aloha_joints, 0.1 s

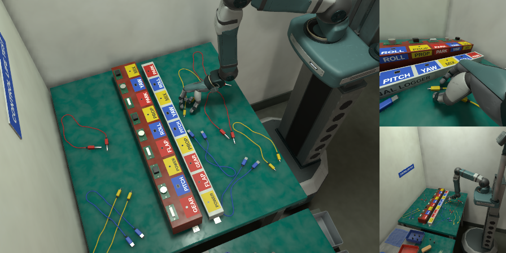R joints 15 70 117 -56 47, 547 -98 26, 44 33 -83, 63 -78 2, 16, tips 15 25 124, 15 69 125, 6 43 74. Torso joints 783. Base. Camera 879 729 1226, -21 -51 -83, -92 38 0
[0.270, 1.226, 2.035, -0.977, 0.819, 0.17, 0.015, 0.025, 0.124, 0.015, 0.069, 0.125, 0.006, 0.043, 0.074, 0.783, 0.000, 0.000, 0.000]

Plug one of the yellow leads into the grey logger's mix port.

[0.258, 1.203, 1.997, -0.852, 0.709, 0.13, 0.015, 0.028, 0.123, 0.015, 0.065, 0.124, 0.006, 0.043, 0.071, 0.783, 0.000, 0.000, 0.000]
